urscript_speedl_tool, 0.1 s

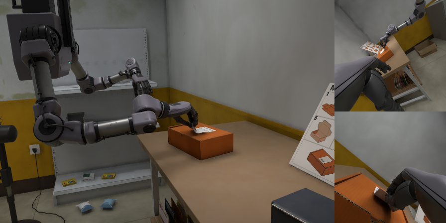R 80 275 1057, 52 80 28, 70 -60 39, 0, tips 15 41 123, 21 51 124, 5 52 124, -11 46 120, -28 49 110. L -167 234 1556, 8 98 -15, -44 17 88, 96, tips 15 12 123, 26 -104 125, 5 -106 125, -16 -106 122, -40 -102 103. Base. Camera 387, -1 21 98, 100 5 0

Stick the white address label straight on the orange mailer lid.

speedl(in_tool([-0.003, -0.009, 0.017, 0.58, 0.15, -0.24]), a=5) # right
rq_move(255) # right
set_thumb([-0.010, -0.060, 0.020]) # right
set_index([0.005, 0.056, 0.025]) # right
set_middle([0.000, 0.031, 0.015]) # right
set_ring([0.000, 0.000, 0.000]) # right
set_little([0.000, 0.000, 0.000]) # right
speedl(in_tool([0.000, 0.000, 0.000, 0.00, 0.00, 0.00]), a=5) # left
rq_move(0) # left
set_thumb([0.000, 0.000, 0.000]) # left
set_index([0.000, 0.000, 0.000]) # left
set_middle([0.000, 0.000, 0.000]) # left
set_ring([0.000, 0.000, 0.000]) # left
set_little([0.000, 0.000, 0.000]) # left
set_base([0.000, 0.000, 0.00])
